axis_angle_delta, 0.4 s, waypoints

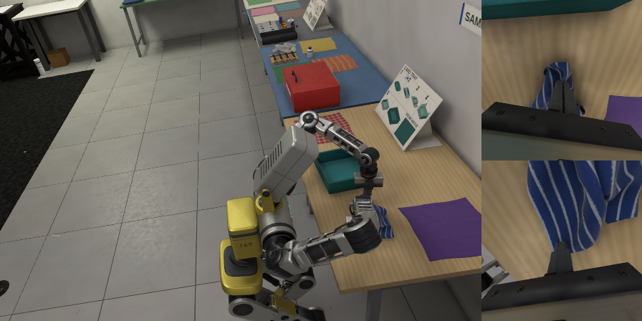R 368 -53 814, 2 7 -100, 98 -22 0, 0. L 459 143 842, -2 -8 -100, 98 -22 0, 1. Base. Camera 12 -1025 2006, -4 80 -59, 99 -7 -15

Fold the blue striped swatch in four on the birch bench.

right position: -3.6 0.3 -0.1; rotation: 0.30 0.86 0.41 0.1
left position: 0.0 0.0 0.0; rotation: 0.17 0.30 0.94 0.1; gripper: 0.0
base: 0.0 0.0 0.0
